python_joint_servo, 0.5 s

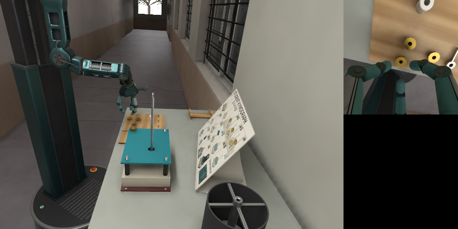R joints -37 -9 93 39 -73 102, 249 210 69, 0 0 -100, 30 -95 0, 40, tips 0 -28 152, 24 14 153, -24 14 153. Torso joints 809. Base. Camera 954 -629 586, -42 80 -44, 87 49 6
arm.servo_j([-0.641, -0.156, 1.628, 0.686, -1.281, 1.773])
arm.gripper.move(0.040)
arm.move_thumb(0.000, -0.028, 0.152)
arm.move_index(0.024, 0.014, 0.153)
arm.move_middle(-0.024, 0.014, 0.153)
torso.move(0.809)
base.move(0.000, 0.000, 0.000)

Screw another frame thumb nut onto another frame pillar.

arm.servo_j([-0.637, -0.116, 1.435, 0.723, -1.166, 1.664])
arm.move_index(0.025, 0.014, 0.152)
